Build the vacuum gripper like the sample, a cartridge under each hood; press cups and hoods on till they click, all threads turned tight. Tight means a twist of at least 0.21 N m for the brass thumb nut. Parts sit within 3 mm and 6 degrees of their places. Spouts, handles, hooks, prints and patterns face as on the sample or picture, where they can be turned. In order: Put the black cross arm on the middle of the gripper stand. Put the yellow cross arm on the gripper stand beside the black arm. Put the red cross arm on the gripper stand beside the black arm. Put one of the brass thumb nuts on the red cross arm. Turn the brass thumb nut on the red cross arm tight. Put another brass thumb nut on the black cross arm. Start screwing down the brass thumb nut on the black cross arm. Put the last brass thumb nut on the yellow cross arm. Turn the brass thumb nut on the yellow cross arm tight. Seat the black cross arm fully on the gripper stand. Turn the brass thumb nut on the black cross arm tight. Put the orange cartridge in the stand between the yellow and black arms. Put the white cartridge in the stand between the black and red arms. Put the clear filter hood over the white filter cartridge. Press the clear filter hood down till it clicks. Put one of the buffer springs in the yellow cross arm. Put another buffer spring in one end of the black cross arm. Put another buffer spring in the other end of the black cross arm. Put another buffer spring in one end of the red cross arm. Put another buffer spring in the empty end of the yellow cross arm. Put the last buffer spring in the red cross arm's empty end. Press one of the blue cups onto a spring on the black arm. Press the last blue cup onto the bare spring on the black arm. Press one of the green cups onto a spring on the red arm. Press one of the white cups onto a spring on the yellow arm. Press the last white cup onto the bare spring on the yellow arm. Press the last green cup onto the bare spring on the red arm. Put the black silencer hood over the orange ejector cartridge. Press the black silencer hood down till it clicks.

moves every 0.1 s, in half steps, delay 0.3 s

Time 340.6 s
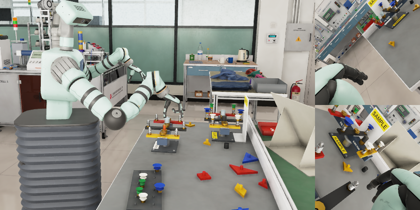C514 R523610635500600500599500512053t513496604i516584606m504539580e460598577 L469593778500600500400500503081t513510603i518411604m503410605e384586791

Rm501518500
Ri501500500
hold
hold
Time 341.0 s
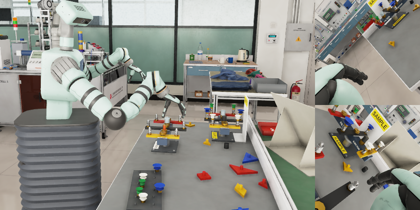C514 R523610635500600500599500512081t513490603i519589604m505585606e460598577 L469593778500600500400500503081t513510603i518411604m503410605e384586791

hold
R506502479500494500500t500506501i500495501m500497500
R515510458500488500500t500509501i500492501m500491500
R517518432500480500500m500494500
R517526411500472500500t499506500i500495500m500494500
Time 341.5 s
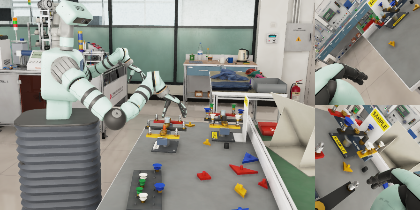C514 R523610633500600500599500514081t513491604i520588605m506589605e460598576 L469593778500600500400500503081t513510603i518411604m503410605e384586791

R511530398500470500500t499502500i500499500m500499500
R502532397500470500500t500506501i500497501m500496501
R490532398500470500500t500501500i500498500m500497500
R480532399499470498500t500504500m500498500e444502452
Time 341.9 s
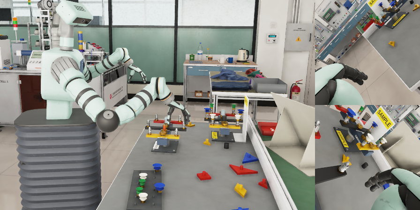C514 R527616615500600500595500532069t513500604i520580605m505582605e452597563 L469593778500600500400500503081t513510603i518411604m503410605e384586791

R471534402500468500500t500506500i500497500m500497500e444504458
R462534407500468500500t500498500i500501500m500499500e445498462
R452532410500468500500i500501500e442496465
R443530415498470501500e443496469
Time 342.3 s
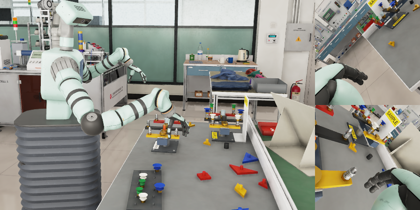C514 R523624593500600500584500554062t513503605i520578605m505579605e439597552 L469593777500600500400500503081t513510603i518411604m503410605e384586791

R437530423498470501500
R438524433498472501500
R450518452500478500500
R464510471500486500500
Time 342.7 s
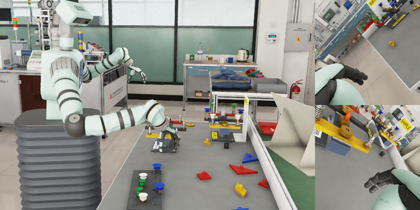C514 R512631574500600500570500572065t513500605i520579606m505578605e426596544 L469593777500600500400500503081t513510603i518411604m503410605e384586791

R481502487
hold
hold
hold
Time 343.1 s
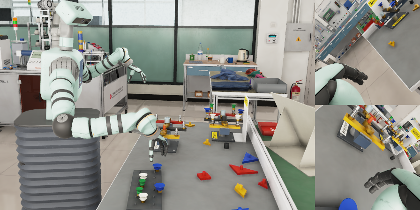C514 R504634567501600501561499579066t513500605i520579606m505578605e420595542 L469593777500600500400500503081t513510603i518411604m503410605e384586791

R498498501
R499498502
hold
R499498502
hold
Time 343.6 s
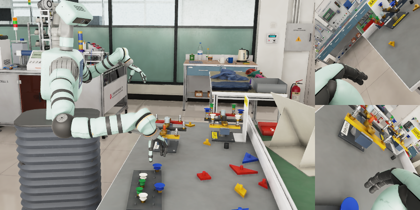C514 R504634567500600500561500579066t513500605i520579606m505578605e419595542 L469593777500600500400500503081t513510603i518411604m503410605e384586791

hold
hold
R498510499t500504500i500496500m500495500
R498524501
R500532500i500496500m500495500
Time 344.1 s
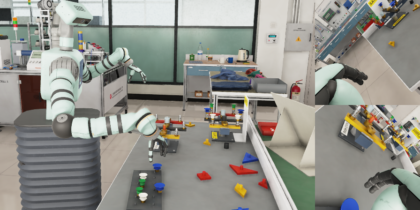C514 R504635568500600500561500579066t513500605i520579606m505578605e419595542 L469593777500600500400500503081t513510603i518411604m503410605e384586791

R500532500500498500500t500504500i500496500m500495500
R498526499t500504500i500496500m500495500
R498520501i500496500m500495500
R498510501t500504500i500496500m500495500
